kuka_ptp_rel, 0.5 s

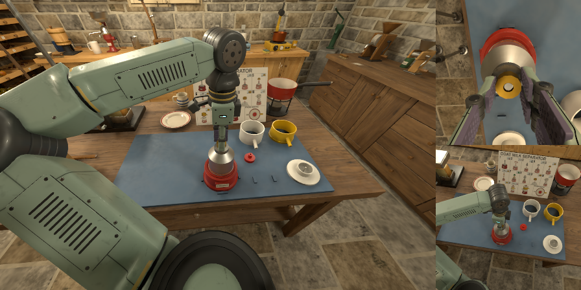R joints -63 117 63 120 53 97 -154, 567 -46 214, 0 0 -100, 100 -4 0, 30. Torso joints 617. Base. Head -5 45. Camera 237 -7 529, 70 -6 -71, -9 -100 0

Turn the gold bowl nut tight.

PTP_REL {A1 1.89, A2 -3.17, A3 -1.21, A4 0.05, A5 1.76, A6 2.82, A7 9.76}
GRIP(0.9)
